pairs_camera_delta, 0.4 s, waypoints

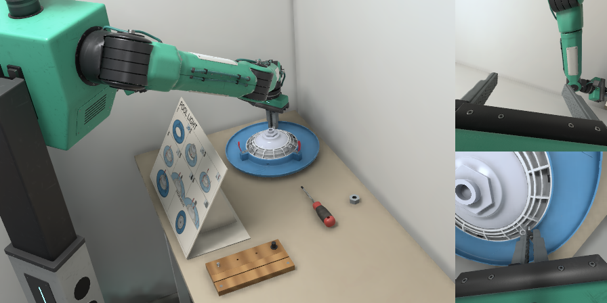R 159 -93 2106, 11 81 58, -81 -27 52, 8. L -213 -264 1788, 92 -37 -10, 37 75 55, 110. Base. Camera 1202, -10 -81 -58

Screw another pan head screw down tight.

R: position x=+1 y=-2 z=-2 rotation rx=-1.9 ry=-14.2 rz=-10.0 grip=+14 | L: position x=+0 y=+0 z=+0 | base forward=+0 left=+0 turn_left=+0.0
